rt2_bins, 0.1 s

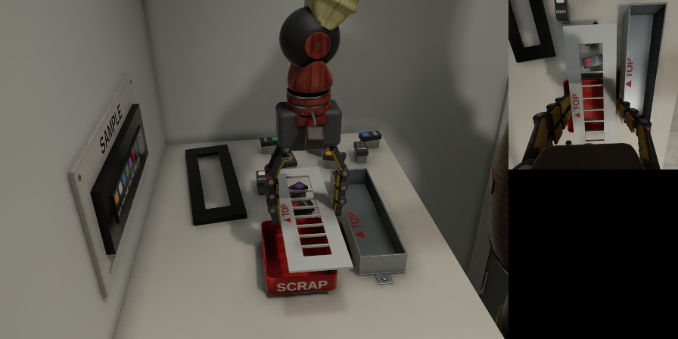R 496 305 86, 1 2 -100, -90 -43 -2, 89. Camera 301 942 544, 35 -79 -50, -92 -38 -5

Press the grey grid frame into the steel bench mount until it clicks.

0 114 112 128 128 128 127 110
